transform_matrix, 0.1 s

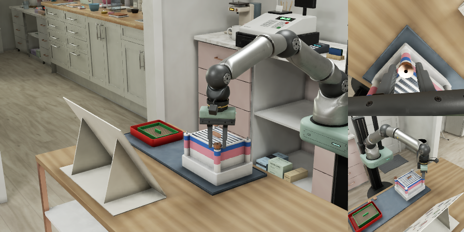R 715 97 152, 1 0 -100, 73 -68 1, 33. Base. Camera 1654 1273 771, -52 -79 -33, -83 56 -2
matrix: 0.678 0.735 0.008 0.715 0.735 -0.678 0.001 0.097 0.006 0.005 -1.000 0.152; gripper: 0.033
base: 0.000 0.000 0.000

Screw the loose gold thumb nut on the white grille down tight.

matrix: 0.237 0.971 0.006 0.715 0.971 -0.237 0.004 0.097 0.006 0.005 -1.000 0.152
